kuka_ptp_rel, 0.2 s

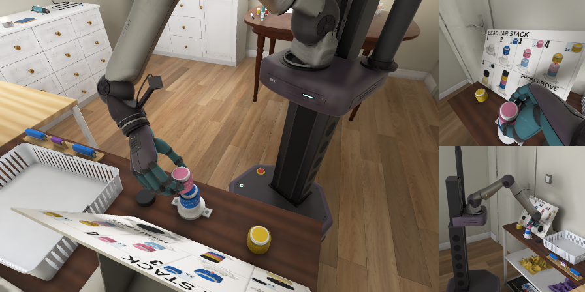R joints 27 58 12 85 -135 -63 98, 521 19 125, -45 44 -78, 69 72 0, 44, tips 15 17 124, 21 76 125, 4 76 126, -12 70 121, -28 72 109. Torso joints 686. Base. Camera 671 338 525, -48 -57 -67, -76 65 -1

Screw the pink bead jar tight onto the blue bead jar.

PTP_REL {A1 -0.17, A2 0.74, A3 0.03, A4 0.61, A5 0.47, A6 1.02, A7 -1.01}
GRIP(28.9)
